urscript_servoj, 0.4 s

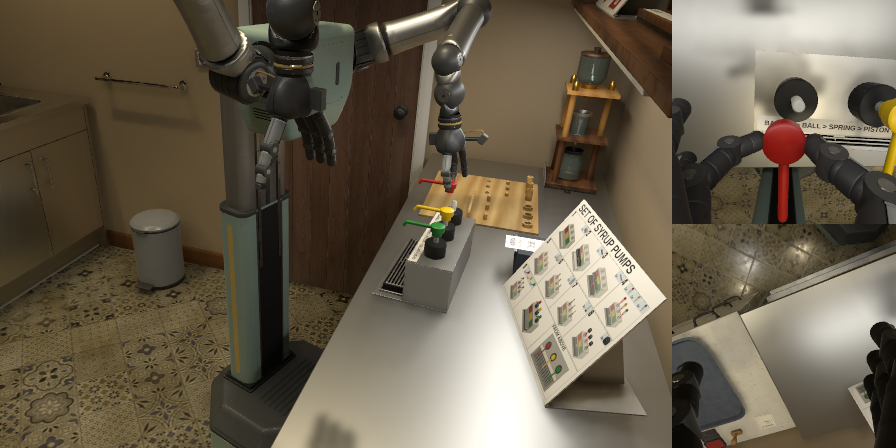R joints -10 139 6 95 -76 48 18, 449 -501 1319, 0 0 -100, 0 100 0, 126, tips 0 -75 145, 23 74 147, 0 74 147, -23 74 147. L joints 116 32 -116 124 -70 4 -79, 459 145 1096, 13 4 -99, 21 -98 -1, 28, tips 0 24 144, 23 -78 145, 0 -22 146, -23 -79 144. Torso joints 859. Base. Camera 974 -1141 1626, -51 74 -44, 82 58 3
servoj([-0.1725, 2.4336, 0.0979, 1.6494, -1.3199, 0.8295, 0.3146]) # right
rq_move(0) # right
set_thumb([0.000, -0.075, 0.145]) # right
set_index([0.023, 0.074, 0.147]) # right
set_middle([0.000, 0.074, 0.147]) # right
set_ring([-0.023, 0.074, 0.147]) # right
servoj([2.0289, 0.5613, -2.0219, 2.1704, -1.2270, 0.0750, -1.3786]) # left
rq_move(198) # left
set_thumb([0.000, 0.024, 0.144]) # left
set_index([0.023, -0.078, 0.145]) # left
set_middle([0.000, -0.022, 0.146]) # left
set_ring([-0.023, -0.079, 0.144]) # left
set_torso([0.859])
set_base([0.000, 0.000, 0.0000])

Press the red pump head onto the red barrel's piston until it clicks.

servoj([-0.1708, 2.4328, 0.0973, 1.6502, -1.3202, 0.8297, 0.3142]) # right
servoj([2.0082, 0.5257, -2.0203, 2.1344, -1.2137, 0.0656, -1.3793]) # left
rq_move(229) # left
set_thumb([0.000, 0.004, 0.136]) # left
set_middle([0.000, 0.007, 0.133]) # left
set_base([0.000, 0.000, -0.0002])
